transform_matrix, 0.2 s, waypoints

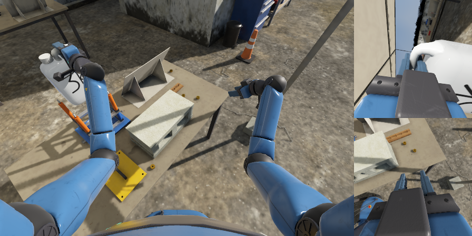R 699 -292 318, 57 37 -74, 61 -79 8, 38. L 712 481 544, 62 78 5, 1 6 -100, 20. Base. Head 0 54. Camera 109 5 910, 58 0 -81, 0 -100 0
right matrix: 0.554 0.608 0.569 0.699 0.490 -0.790 0.368 -0.292 0.673 0.075 -0.736 0.318; gripper: 0.038
left matrix: 0.785 0.007 0.620 0.712 -0.619 0.057 0.783 0.481 -0.030 -0.998 0.049 0.544; gripper: 0.020
base: 0.000 0.000 0.000
head: 0.001 0.948

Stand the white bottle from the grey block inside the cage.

right matrix: 0.552 0.608 0.571 0.695 0.488 -0.791 0.370 -0.295 0.676 0.075 -0.733 0.319
left matrix: 0.782 -0.002 0.623 0.711 -0.621 0.072 0.780 0.489 -0.046 -0.997 0.055 0.513; gripper: 0.000
